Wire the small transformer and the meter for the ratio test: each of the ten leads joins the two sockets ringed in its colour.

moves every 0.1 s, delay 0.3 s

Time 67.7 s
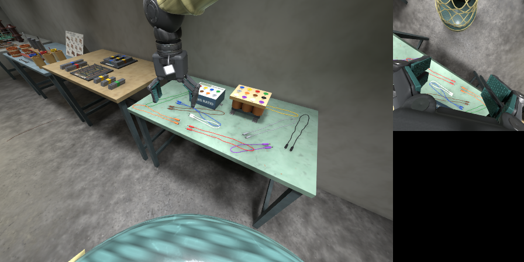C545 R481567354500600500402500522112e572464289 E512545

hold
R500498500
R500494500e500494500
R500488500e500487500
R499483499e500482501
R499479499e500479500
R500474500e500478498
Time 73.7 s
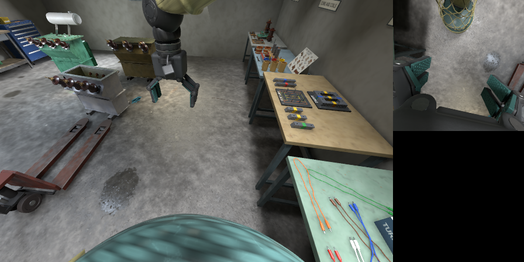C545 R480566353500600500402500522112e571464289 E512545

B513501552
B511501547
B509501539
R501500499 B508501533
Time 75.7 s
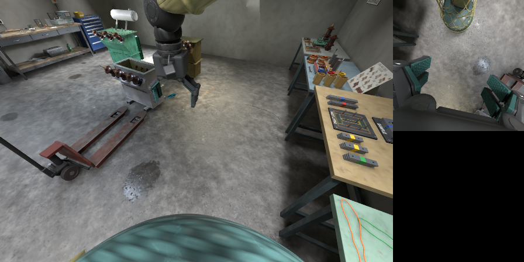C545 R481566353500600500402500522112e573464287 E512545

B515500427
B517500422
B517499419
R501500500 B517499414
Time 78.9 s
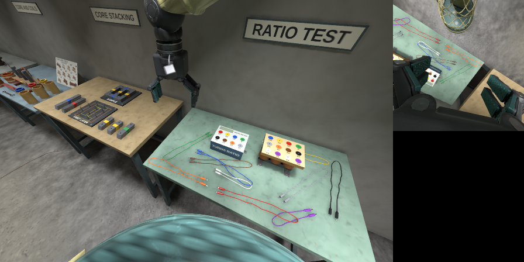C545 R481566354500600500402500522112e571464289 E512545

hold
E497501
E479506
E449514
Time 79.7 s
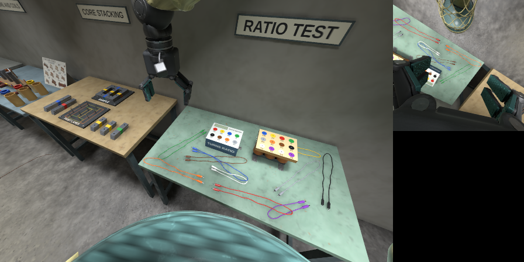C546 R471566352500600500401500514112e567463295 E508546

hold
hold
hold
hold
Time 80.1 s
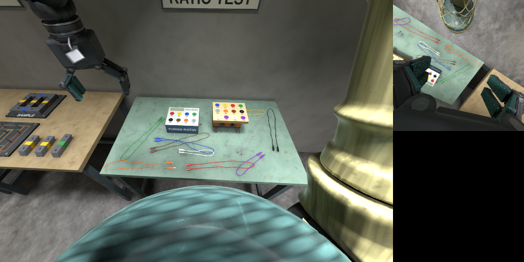C552 R429564336500600500403500477112e539461317 E487552

hold
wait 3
R498501499499502501500
R496503497497504502500
R494505496495505503500
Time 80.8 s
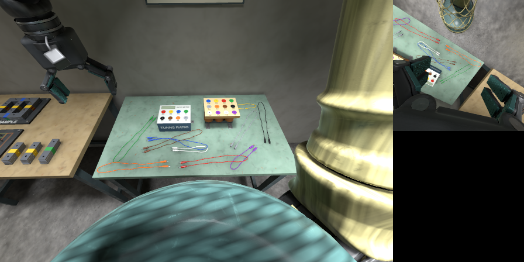C553 R425564333500600500404500473112e535461319 E484553

R492507495493507504500
R490508494491510505500e500505509
R488508494489513506500e500506509
R485508494488515507500
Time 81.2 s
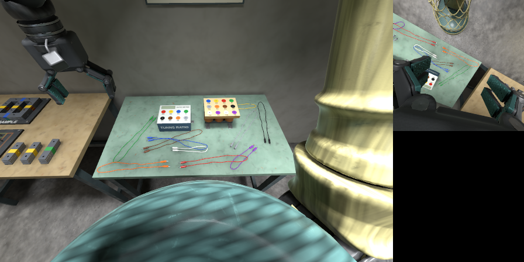C552 R423566332497600495402496479112e535462321 E484553

R483508494486517507500
R481508495485520507500e501511517
R478508497483523508500e501512517
R476507499481525508500e502514519
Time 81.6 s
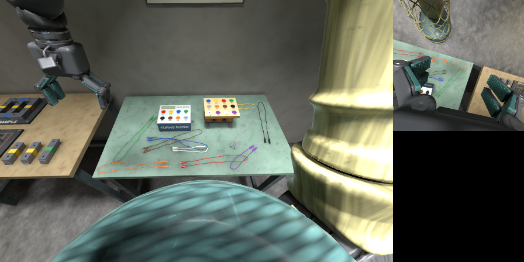C552 R417569329485597480401485501112e535465326 E484553

R475507503479527507500e502517521
R475507509478530506500
R474508515477532505500
R475509520475534504500
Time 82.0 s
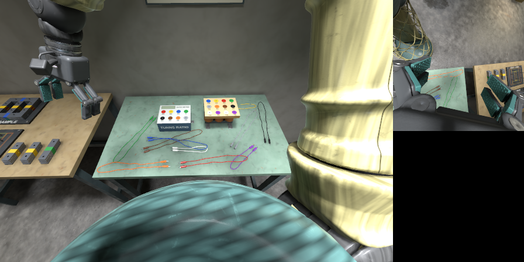C552 R407573328465587465410480540112e535470333 E484553

R476511526474536503500e502522524
R479514533473538501500
R482519539473539500500
R487524544472540498500
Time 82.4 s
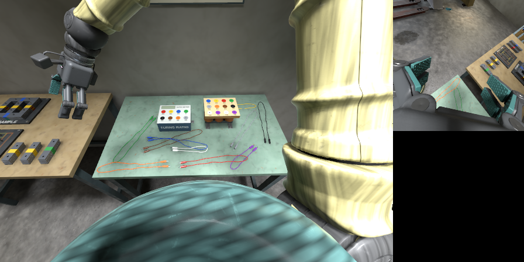C553 R396576335441570460442498582112e536479343 E484553

R493530548471541497500
R499537551471542496500
R506544551471542494500
R512550550471542492500
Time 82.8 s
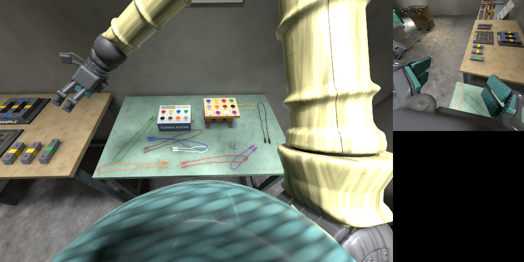C553 R390586353422558474496537593112e536489352 E484553

R516551546473541492500
R520552541475540491500e499525516
R525554536476539490500e497523513
R530557530476538489500e496523513
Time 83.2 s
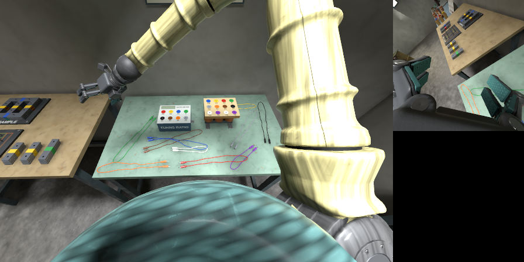C553 R394608377421561502555570545112e537503363 E484553

R534557524477537488500e497523512
R534553518479535487500e495522511
R530546512482532487500
R525537508484530488500
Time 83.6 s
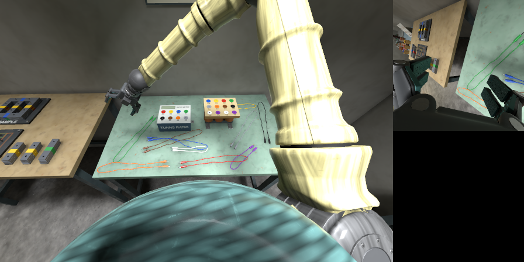C553 R407632390438576518574565481112e536513368 E484553

R521531505486528488500
R518526502487525489500
R518524498488523489500e485508501
R517521496489521490500e484505499
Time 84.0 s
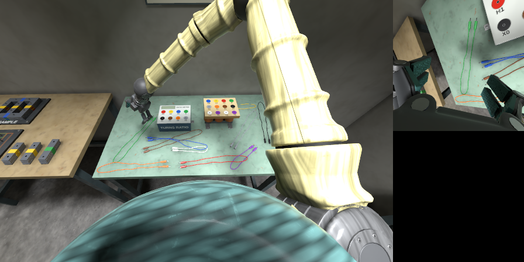C553 R418649395461590520564542435112e532520371 E484553

R514517493490519491500e486506500
R513515492491517491500e489507501
R512513492491515492500e490507501
R510511492492513493500
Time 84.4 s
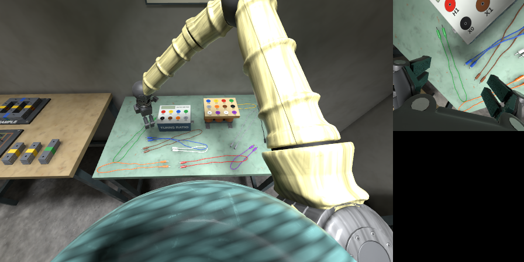C553 R425658393478597514546523414112e527522372 E484553

R508508493494511494500
R506506493495508495500
R504504494496506496500
R503503495497505497500
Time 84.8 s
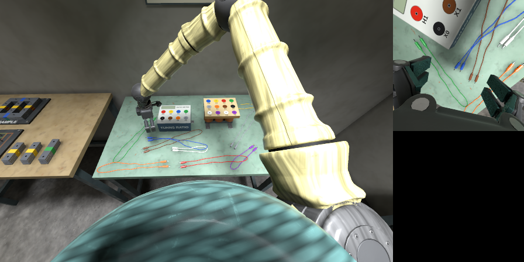C553 R430663390491600505527507404112e523525372 E484553

R502502497
R501500499500501499500
hold
hold
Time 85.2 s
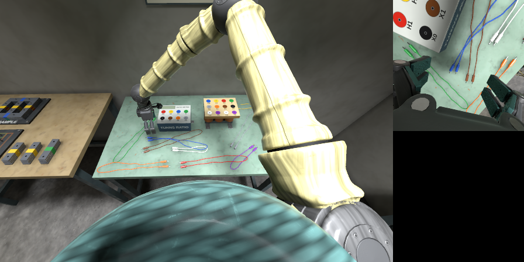C553 R431665387497600500518500402112e522527373 E484553

hold
R500502500
R500507500499500500460
R500524499496500500460
R500540499494500499460
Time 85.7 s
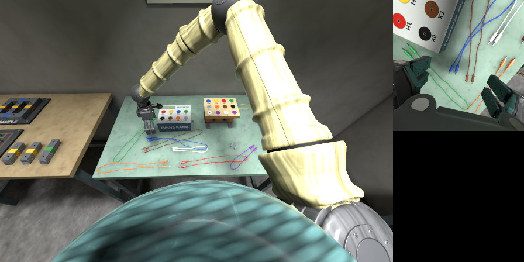C553 R432665387498600500517501402112e522527372 E484553

R500544499495499499460
R500537500498499500475
R501526499
R500515498
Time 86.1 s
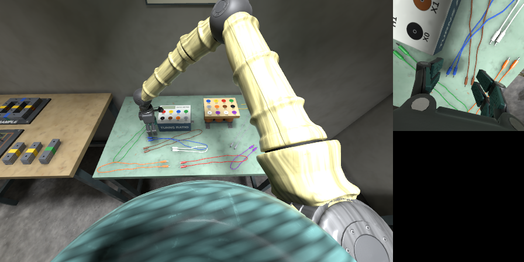C552 R432675387498600495518495402071e521537376 E484553

R500506500
hold
hold
hold
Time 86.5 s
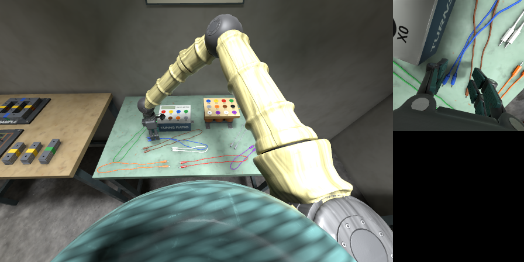C552 R432688387498600493518493402046e518546377 E484553

hold
hold
R500506499500501500470
R501511497
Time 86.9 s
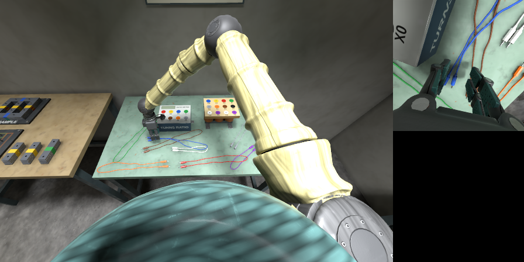C552 R432688387498600493518493402046e518546377 E484553

R501514497
R500514498
R500513499
R499511500
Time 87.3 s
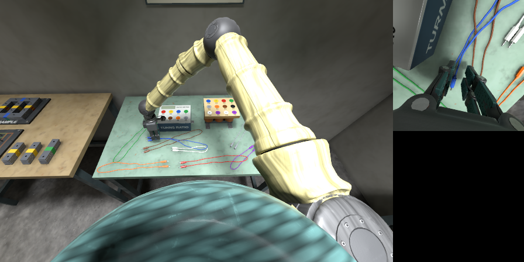C553 R432691386498600493517493402016e517548377 E484553

R499510500
R500509499
R500506499
R500506499499500500484
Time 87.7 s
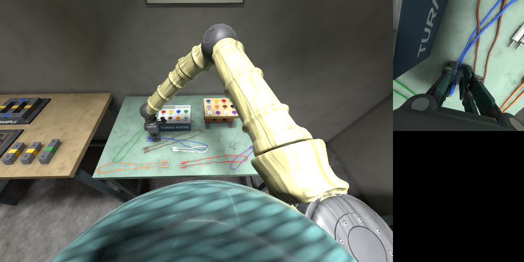C553 R432697386498600493518493402016e515552378 E484553

hold
hold
hold
hold
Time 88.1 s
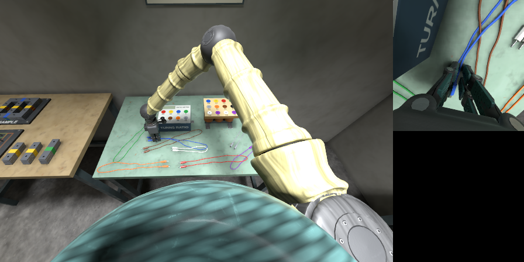C552 R432697387498600493518494402006e515553378 E484553

hold
hold
R501499498
R502491499
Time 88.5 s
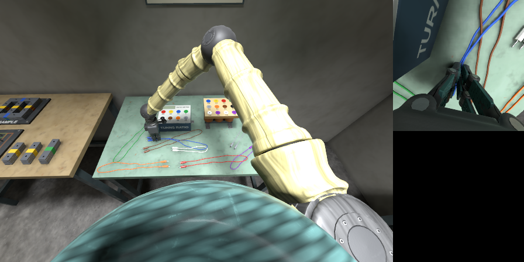C552 R432697387498600493517494402005e516553378 E484553

R508478503500496499500
R517463507501489500500
R527457509504479501500
R521473506503483500500
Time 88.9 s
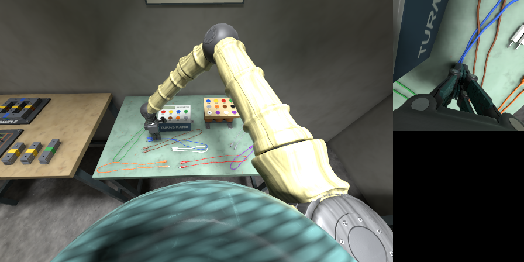C553 R433694386498600492518493402000e517551378 E484553

R508491502501493500500
hold
hold
hold
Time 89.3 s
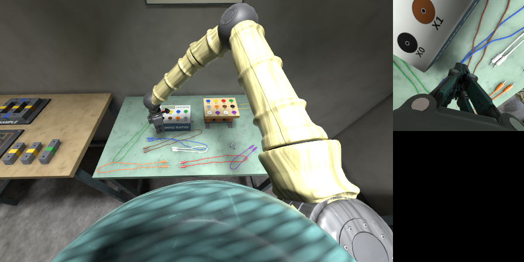C552 R441680390498600496540497408000e528540378 E484553

R500497499
R497496499500500500510
R486496497501499500508
R474498493502499499517
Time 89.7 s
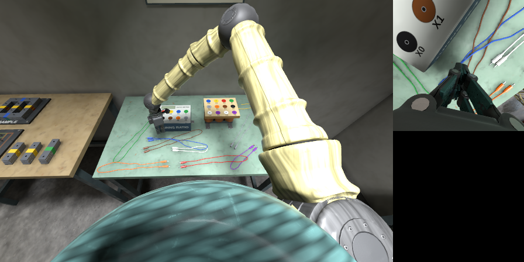C552 R441680389498600496540497408000e528540378 E484553

R461501488503501499500
R452504486503502499522
R452507487
R458509488501501500500
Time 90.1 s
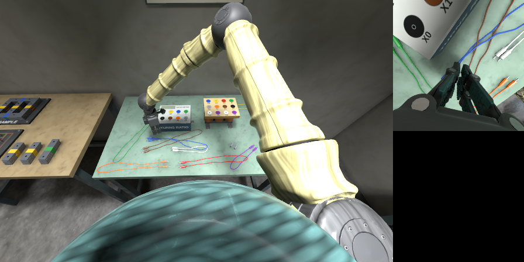C553 R431680387499600498540499408017e518540376 E484553

R474511492
R488512496
R496511500
R500510500
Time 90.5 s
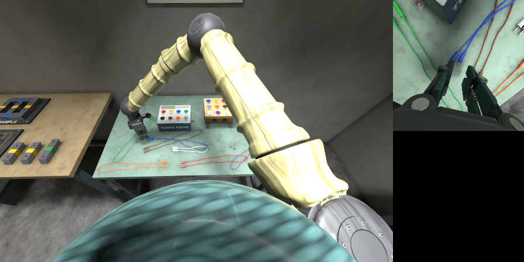C553 R414683382500600500538500408028e505544373 E484553

R500506500
hold
hold
hold
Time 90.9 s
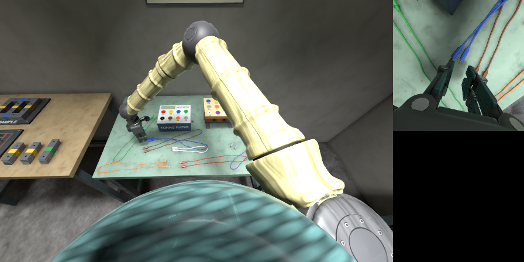C553 R412688382500600500538500408028e501549372 E484553

R500504499500500500485
R500508499
R500509499500501500500
R499508500
R500510499
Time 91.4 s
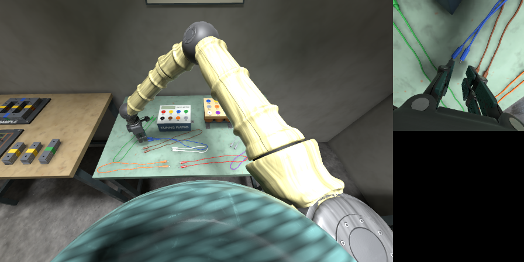C553 R412689381500600500538500408020e500550372 E484553

R500512499
R500512500
R500511500
R500508500
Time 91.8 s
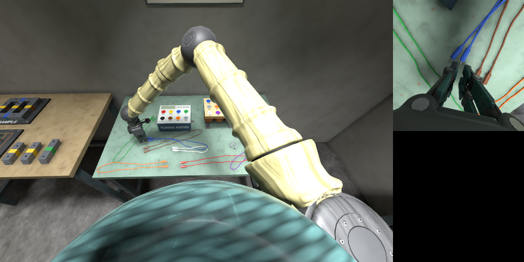C553 R412692381500600500538500407013e500552372 E484553

R500506500
hold
hold
R500500500500500500487
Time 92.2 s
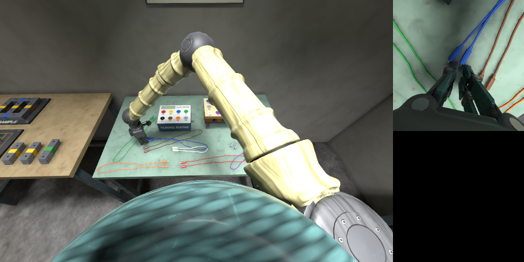C553 R412697381500600500538500407013e498556372 E484553

hold
hold
hold
hold
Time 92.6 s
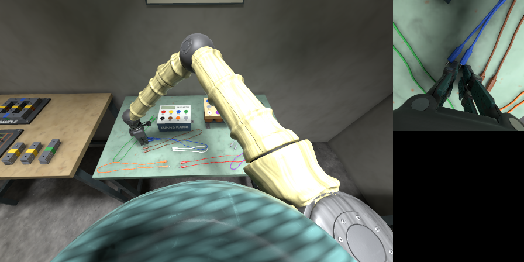C553 R412698381500600500538500407012e498556372 E484553

hold
R501484497
R502471493500499500500
R503477488500498500500
R504492483500497500500
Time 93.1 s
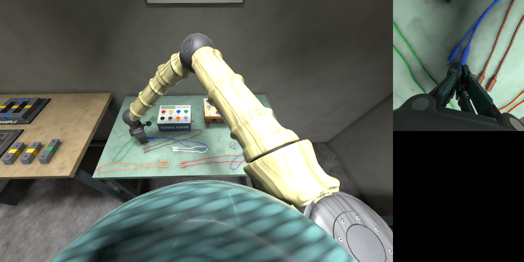C553 R412698381500600500538500407002e498556372 E484553

R505500479500496499500
R506501476500495499500
R508500474500495500500
R508499473500495500500
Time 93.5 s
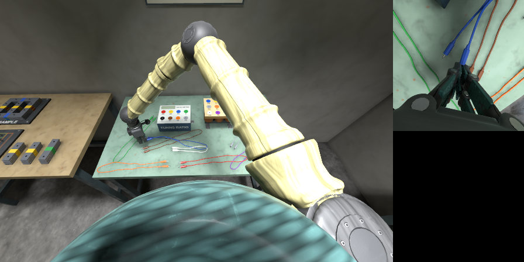C552 R413690377499600501540501408002e500548372 E484553

R507499475500495500500
R506501476499495500500
R506501478499496499500
R505502481500497499500
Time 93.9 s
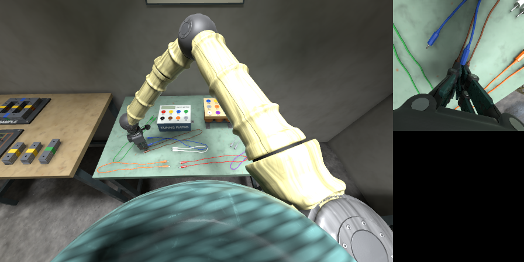C552 R417690366500600501547501412002e498543370 E484553

R504514487500498500500
R502525491500498500513
R501520496
hold
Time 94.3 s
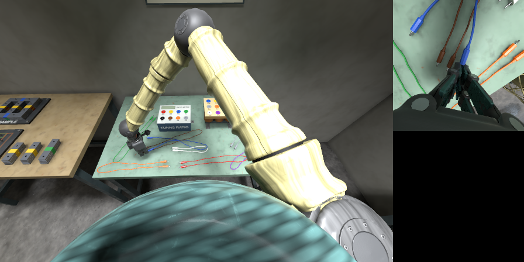C553 R419690356500600501552500415002e496540368 E484553

hold
hold
hold
hold
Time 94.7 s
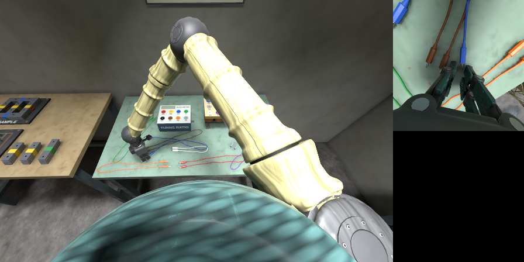C553 R420698353500600500554500416019e493545367 E484553

R500500500500500500481
hold
hold
hold
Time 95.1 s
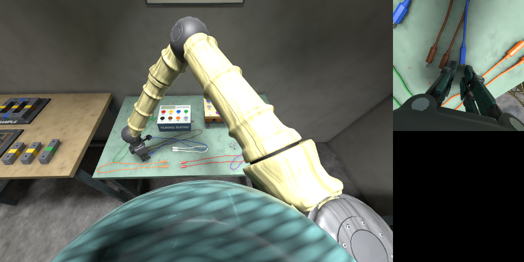C553 R420697354500600500554500416019e493545368 E484553

hold
hold
hold
hold
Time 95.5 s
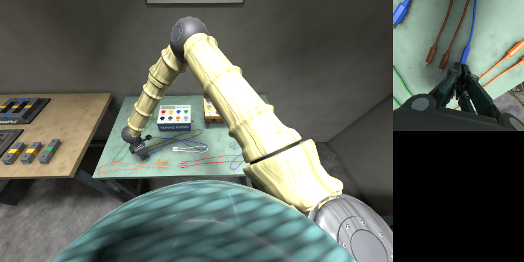C553 R420697354500600500554500416002e493545368 E484553

R498489497500499500500
R497480493500498500500
R495484489500496500500
R493494486500494500500
R492499485500494500500
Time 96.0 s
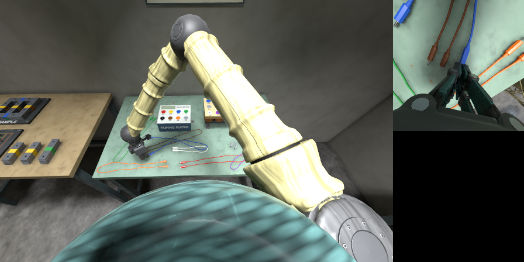C553 R419694353500600501555501416002e493543367 E484553

R492501486500495500500
R494509488499496500500
R496517491499497500513
R498513496500498500500
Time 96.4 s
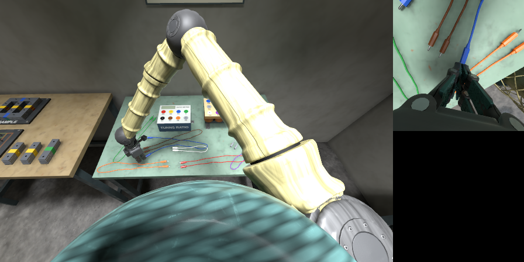C553 R416692346500600501562501421002e490541365 E484553

hold
hold
hold
hold
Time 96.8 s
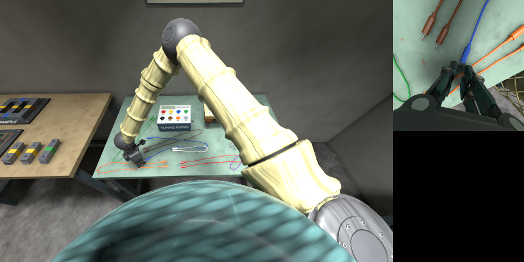C553 R415697344500600500564500423019e487545365 E484553

hold
hold
hold
R500492500
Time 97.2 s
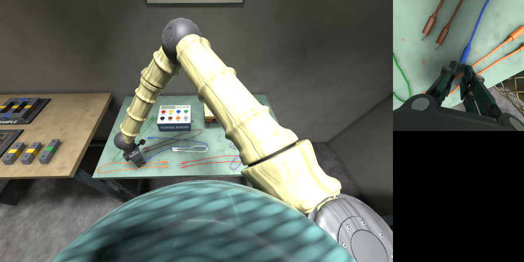C553 R415696344500600500564500423019e487545365 E484553

R502485501500500500510
R509480507500502500500
R518478513500503500521
R531478525499503501500
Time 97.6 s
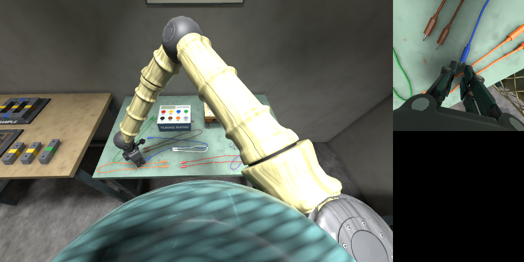C553 R415693344500600500564500423022e489542365 E484553

R540483531499503502505
R531493525499502502500
R516503512
R504510504
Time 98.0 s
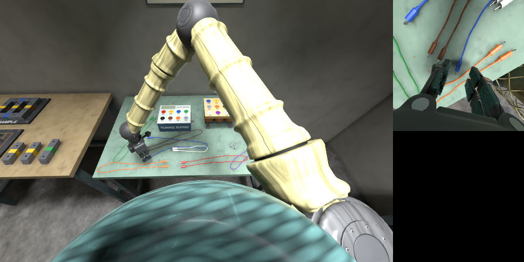C552 R425685352499600500561501421045e498536368 E484553

R499511501
R499508499
hold
hold
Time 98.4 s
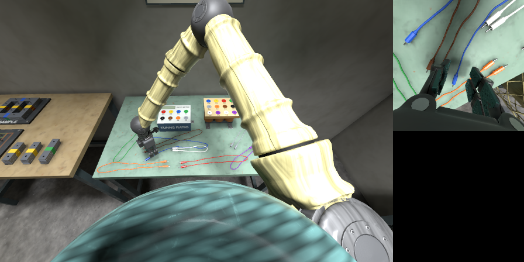C552 R432687357497600499560501420046e508535371 E484553

R500499500
hold
hold
R500506500499501500470e497503500
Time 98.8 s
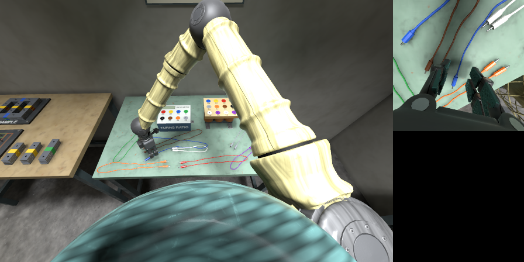C553 R432688357498600499560501420046e507536371 E484553

R500511499e495506500
R500514499500501500500e495510501
R500514499e495510501
R500513499e495510501
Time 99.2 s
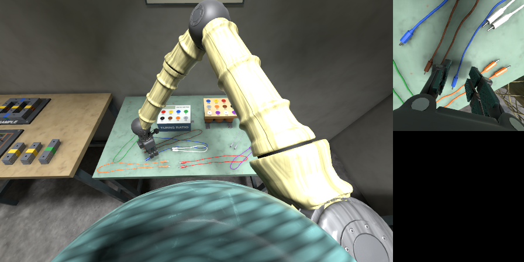C552 R431690357498600498560500420034e506537371 E484553

R500512499e494508500
R500510500
R500508500
R500505500
